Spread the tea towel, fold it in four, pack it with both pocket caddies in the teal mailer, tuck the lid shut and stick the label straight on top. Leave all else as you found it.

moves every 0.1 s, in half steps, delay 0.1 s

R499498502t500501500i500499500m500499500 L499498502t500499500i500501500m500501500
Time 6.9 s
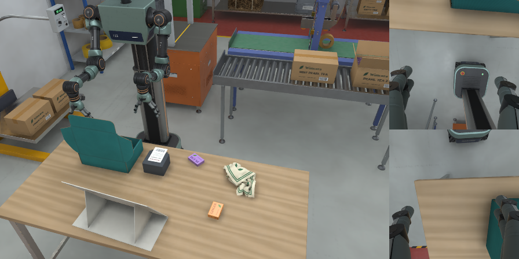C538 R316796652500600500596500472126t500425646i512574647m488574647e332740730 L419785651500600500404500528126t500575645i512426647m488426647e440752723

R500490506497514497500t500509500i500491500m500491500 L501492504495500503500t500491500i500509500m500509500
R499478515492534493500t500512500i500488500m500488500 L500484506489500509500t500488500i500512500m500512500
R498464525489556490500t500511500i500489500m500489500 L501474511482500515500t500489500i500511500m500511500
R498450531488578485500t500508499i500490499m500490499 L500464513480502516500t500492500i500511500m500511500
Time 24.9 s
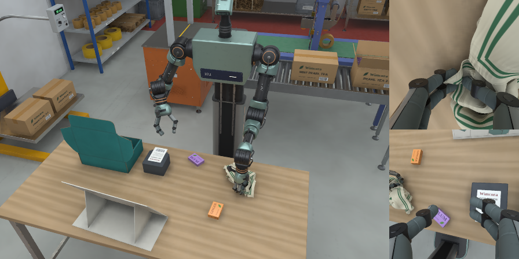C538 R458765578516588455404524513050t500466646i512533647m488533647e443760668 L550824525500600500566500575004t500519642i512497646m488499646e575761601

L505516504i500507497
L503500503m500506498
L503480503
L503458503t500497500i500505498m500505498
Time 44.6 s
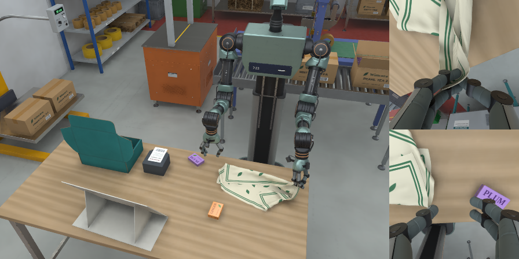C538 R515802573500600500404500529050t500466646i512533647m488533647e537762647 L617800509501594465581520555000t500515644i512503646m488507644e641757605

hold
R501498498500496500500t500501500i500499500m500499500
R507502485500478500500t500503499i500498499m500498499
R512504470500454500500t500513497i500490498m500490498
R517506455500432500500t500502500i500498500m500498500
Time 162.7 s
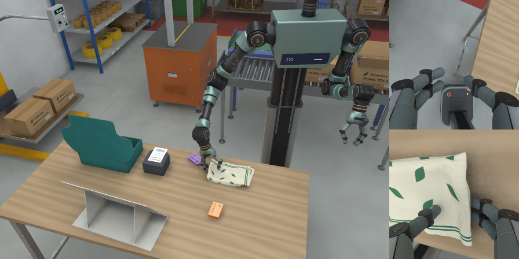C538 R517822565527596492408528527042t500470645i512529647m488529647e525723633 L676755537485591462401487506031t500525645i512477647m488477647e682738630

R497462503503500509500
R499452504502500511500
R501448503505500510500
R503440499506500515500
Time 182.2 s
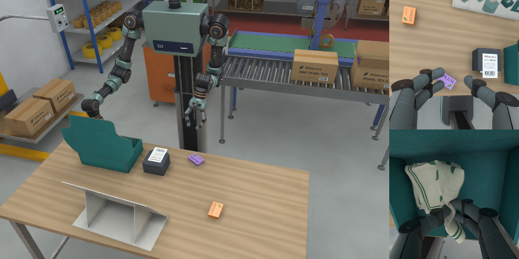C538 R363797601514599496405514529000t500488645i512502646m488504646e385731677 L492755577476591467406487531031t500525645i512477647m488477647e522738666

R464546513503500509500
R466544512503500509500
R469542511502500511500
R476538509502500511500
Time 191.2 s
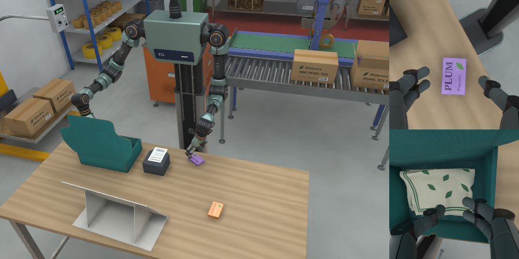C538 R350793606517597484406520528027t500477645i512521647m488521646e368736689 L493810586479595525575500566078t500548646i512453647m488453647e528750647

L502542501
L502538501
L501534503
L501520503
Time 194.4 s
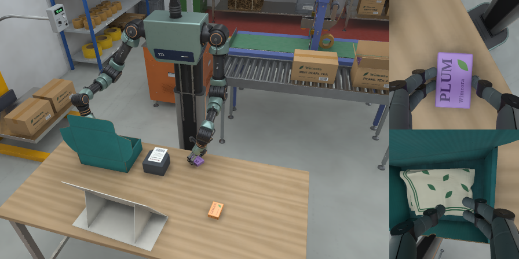C538 R350793606517597484406521528027t500477645i512521647m488521646e368736689 L493823585479595524575500566050t500534645i512466646m488467646e528750646

L502460501499498504500
L502446501496498505500
L501442503496498505500
L502432501496498505500
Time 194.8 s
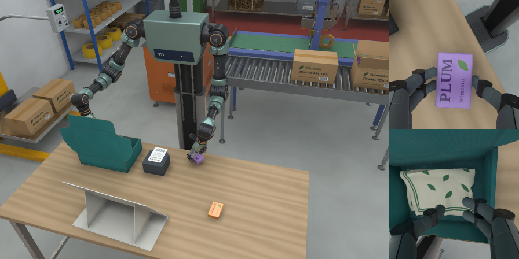C538 R350793605517597484406521528027t500477645i512521647m488521646e368736689 L493816586476594523574503567050t500534645i512467646m488467646e529750648

L504422501496498505500
L502418501496498505500
L501426503496498505500
L501440503496498505500
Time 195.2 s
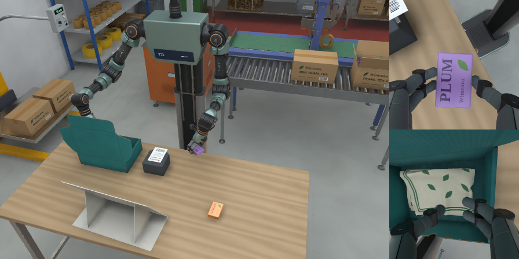C538 R350793606517597484406520528027t500477645i512521647m488521646e368736689 L493798585472594519573508568050t500534645i512467646m488467646e533750650

L503458503
L502478501
hold
L501498503
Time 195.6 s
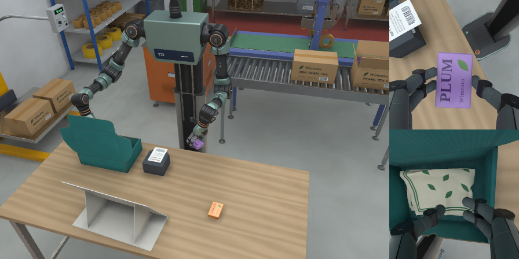C538 R350793606517597484406520528027t500477645i512521647m488521646e368736689 L493791586471594517572510569050t500534645i512467646m488467646e535750650

hold
R506496502498500499500t500496500i500505500m500504500
R525482502493502502500t500487500i500513500m500513500
R549468500488502504500t500480500i500521500m500521500
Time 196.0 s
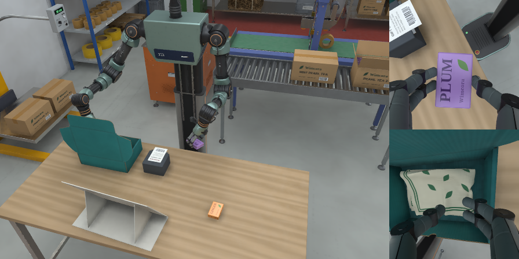C538 R350792605517597483406521528030t500476645i512523647m488523647e368736691 L493791586471594517572510569050t500534645i512467646m488467646e535750650

R575458498483502507500t500479500i500522500m500522500
R594454496480502510500t500485500
R608464494478502509500
R610478493476502509500
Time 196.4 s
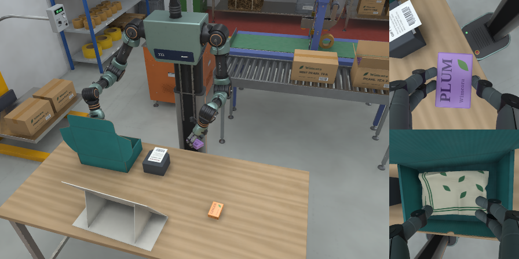C538 R367784604510595470405518526075t500454646i512545647m488545647e378741700 L493790586471594517572510569050t500534645i512467646m488467646e535750650

R603496495478502508500
R592510495480502508500
R571514496485502506500
R549510500491500503500
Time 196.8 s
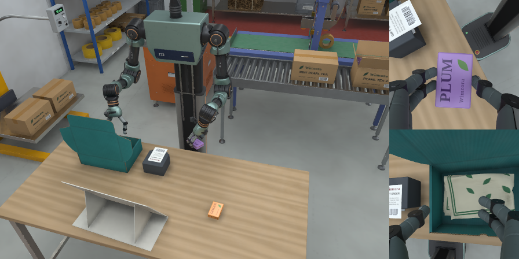C538 R386783602505590457405517525078t500452646i512547647m488547647e398748704 L493791586471594517572510569050t500534645i512467646m488467646e535750650

R525506500495500503500
hold
hold
hold
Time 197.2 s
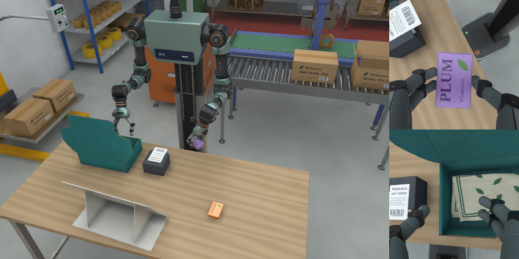C538 R393785602502588453405516525078t500452646i512547647m488547647e410750705 L493791586471594517572510569050t500534645i512467646m488467646e535750650

hold
B503505505
B508514514
B514524525
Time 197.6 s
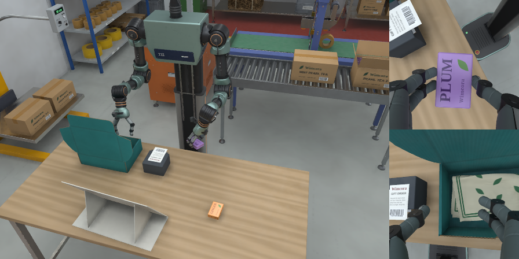C538 R394785601503588453404517524078t500452646i512547647m488547647e412750702 L495790585471594517571510569050t500534645i512467646m488467646e537750649

B518533534
B523542542
B526549549
L504500499499500502500 B528553554
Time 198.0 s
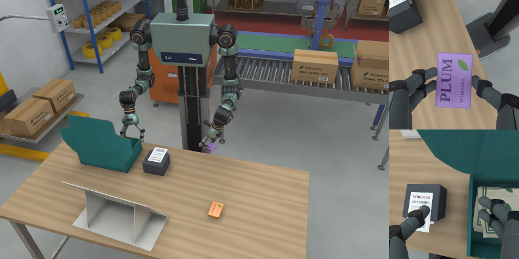C538 R413785583508588453403517515078t500452646i512547647m488547647e421750687 L515790577469594514565510575050t500534645i512467646m488467646e550750645

B529557558
B530559560
B531560561
B530557559
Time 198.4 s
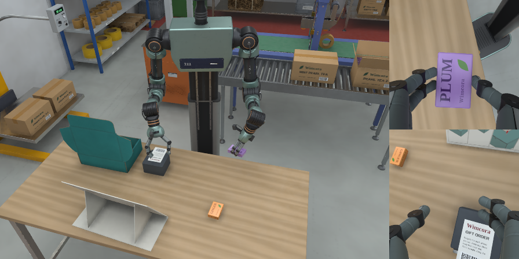C538 R458785552516588456401516496078t500452646i512547647m488547647e449750652 L559791566467594508549510587050t500534645i512467646m488467646e585750639

B527553554
B524548549
B522541542
L494494506 B518533535
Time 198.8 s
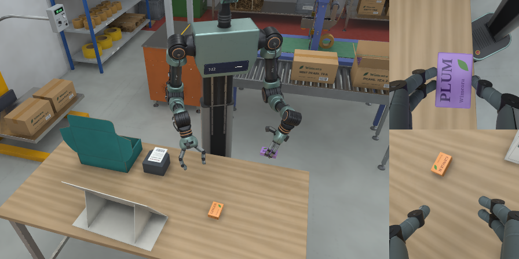C538 R496785535522588459403516482078t500452646i512547647m488547647e468750637 L594791563465594503536510593050t500534645i512467646m488467646e604750640

B513524525
B508514515
hold
hold
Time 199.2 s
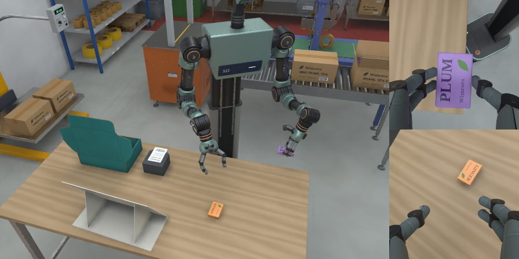C538 R518785528525588461405516474078t500452646i512547647m488547647e481749627 L614791564465594500528511595050t500534645i512467646m488467646e617750641

hold
hold
hold
hold
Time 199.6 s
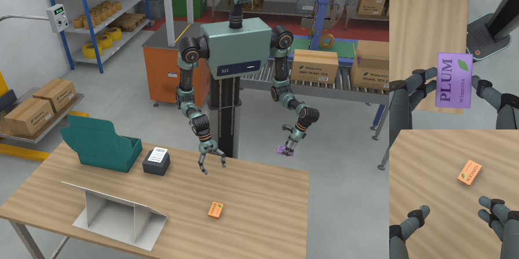C538 R516785529526588460405516474078t500452646i512547647m488547647e481750627 L612790565466594500529511595050t500534645i512467646m488467646e617750641

hold
hold
hold
hold
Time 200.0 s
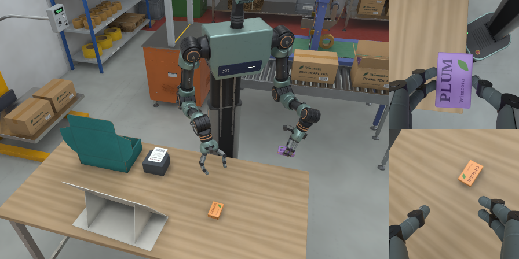C538 R517785528526588460405516474078t500452646i512547647m488547647e481750627 L613791564465594500528511595050t500534645i512467646m488467646e617750641

R499498472505514504500
R500500437510530508500
R503514408513544511500
R503534398515552513500
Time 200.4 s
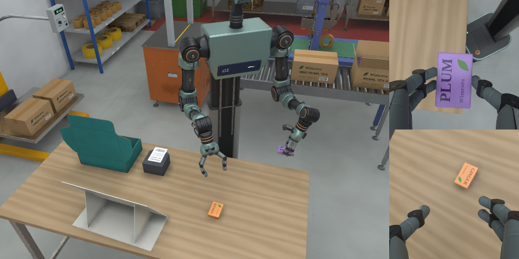C538 R517785522519590461402514485078t500452646i512547647m488547647e487751620 L613790565466594500528511595050t500534645i512467646m488467646e617750641

R501550403512554515500
R500556424508550513500
R499548447504540512500
R499534466501528509500
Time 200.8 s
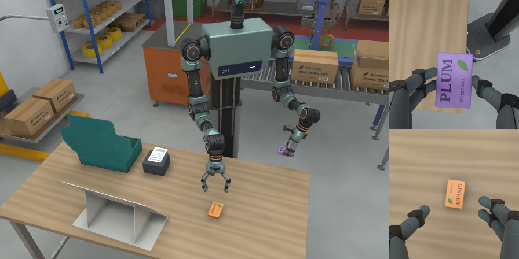C538 R517797500494595468404503527078t500452646i512547647m488547647e502747595 L613791564466594500528510595050t500534645i512467646m488467646e617750641

R499518483501516504500
hold
hold
hold
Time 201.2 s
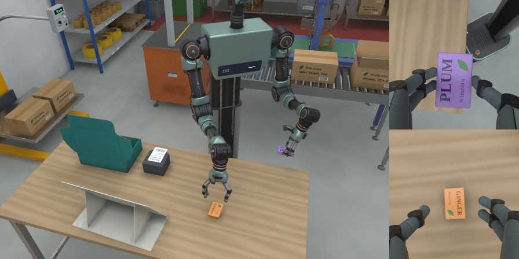C538 R517800497488595470407500537078t500452646i512547647m488547647e504746592 L613791564466594500528511595050t500534645i512467646m488467646e617750641

R497520503
R495544503
R493554502500498500500
R495554503
